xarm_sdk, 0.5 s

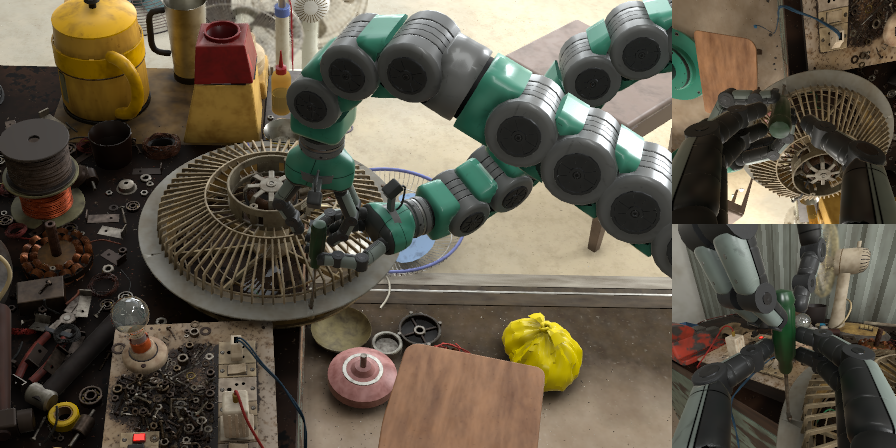R 787 242 183, 64 76 3, 76 -64 3, 18, tips 0 -18 145, 12 17 146, -12 17 146. L 792 246 227, 4 0 -100, 98 21 4, 33, tips 0 26 145, 12 -25 147, -12 -24 146. Camera 435 1195 1163, 24 -70 -67, -94 -35 3
right.set_servo_cartesian([787.1, 242.1, 182.9, 45.1, -87.4, -175.2])
right.set_gripper_position(121)
right.move_thumb(0.0, -17.7, 144.8)
right.move_index(11.5, 17.3, 146.2)
right.move_middle(-11.5, 17.5, 146.0)
left.set_servo_cartesian([792.4, 246.4, 226.8, 178.0, 0.5, 102.1])
left.set_gripper_position(223)
left.move_thumb(0.0, 25.6, 145.1)
left.move_index(11.5, -24.8, 146.9)
left.move_middle(-11.5, -24.3, 146.2)

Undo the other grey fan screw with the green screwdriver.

right.set_servo_cartesian([787.1, 242.5, 182.4, 45.4, -87.5, -175.5])
right.set_gripper_position(23)
right.move_thumb(0.0, -3.0, 138.7)
right.move_index(11.5, 5.5, 142.0)
right.move_middle(-11.5, 5.8, 142.0)
left.set_servo_cartesian([791.6, 245.3, 226.8, 178.0, 0.4, 102.1])
left.set_gripper_position(132)
left.move_thumb(0.0, 18.1, 145.8)
left.move_index(11.5, -16.0, 147.0)
left.move_middle(-11.5, -16.9, 147.0)
